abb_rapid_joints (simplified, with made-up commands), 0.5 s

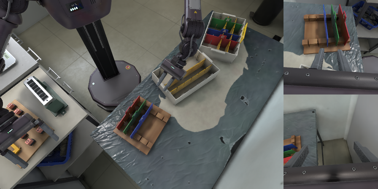R joints 20 53 7 104 -71 -24 -105, 600 -357 290, 75 23 -63, 28 -96 -1, 110. L joints 74 64 -94 97 -34 23 -126, 533 168 141, 23 -72 -65, -95 -30 0, 30. Torso joints 721. Base. Camera 816 -54 825, -39 15 -91, 47 88 -5
T_ROB_R: MoveAbsJ [19.8,52.8,7.3,103.7,-70.9,-24.2,-105.0], v10, fine, tool0;
T_ROB_R: g_MoveTo 110.0;
T_ROB_L: MoveAbsJ [73.6,64.1,-94.1,96.6,-33.5,22.6,-126.3], v10, fine, tool0;
T_ROB_L: g_MoveTo 30.5;
Set_torso [720.8];
Set_base [0.0,0.0,0.0];

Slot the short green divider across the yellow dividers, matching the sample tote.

T_ROB_R: MoveAbsJ [19.6,52.8,7.4,103.7,-70.8,-24.2,-105.1], v10, fine, tool0;
T_ROB_L: MoveAbsJ [72.5,51.0,-92.9,99.2,-27.5,4.4,-111.9], v300, fine, tool0;
